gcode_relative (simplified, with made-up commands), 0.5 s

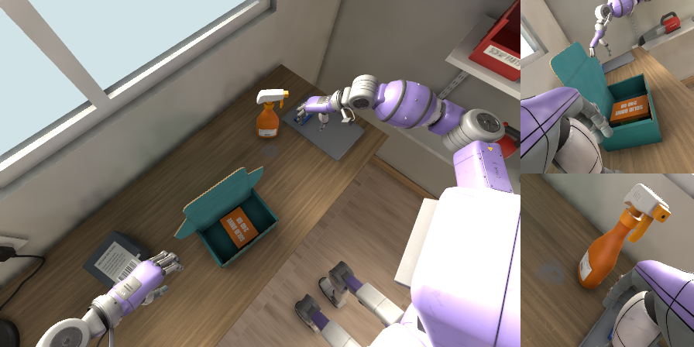R 615 -265 897, 0 0 -100, 93 37 0, 54, tips 15 13 125, 21 81 125, 4 82 125, -13 82 122. L 491 359 938, -7 -24 -97, -32 92 -21, 44, tips 15 -17 124, 21 -76 125, 4 -77 125, -12 -77 121. Base. Camera 359 191 1577, 30 -27 -92, -64 -77 1

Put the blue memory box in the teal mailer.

T1 G91 G1 X72.1 Y-83.8 Z-6.5 A0.1 B0.1 C-12.1 S53.9
T2 G91 G1 X0.0 Y0.0 Z0.0 A0.0 B0.0 C0.0 S44.3
